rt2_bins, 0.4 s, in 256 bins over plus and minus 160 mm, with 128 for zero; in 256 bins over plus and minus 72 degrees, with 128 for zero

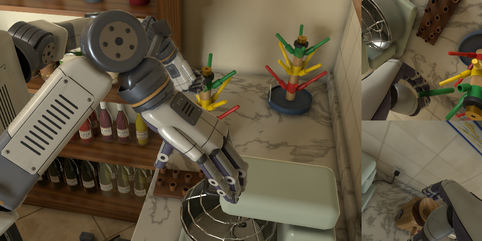R 619 -87 555, 0 0 -100, 100 0 0, 96, tips 15 -12 123, 21 106 124, 4 106 125, -13 107 122, -28 104 102. L 437 467 328, 46 76 -46, -36 64 68, 6, tips 15 -35 124, 24 -56 126, 6 -56 126, -11 -42 56, -22 -42 51. Base. Camera 740 -461 969, -28 72 -63, 93 36 -1

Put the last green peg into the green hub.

0 128 128 128 128 128 128 0 128 128 128 128 128 128 128 128 128 128 128 128 128 128 128 124 138 117 127 126 126 255 128 128 128 128 128 128 128 128 128 128 128 128 128 128 128 128 128 128
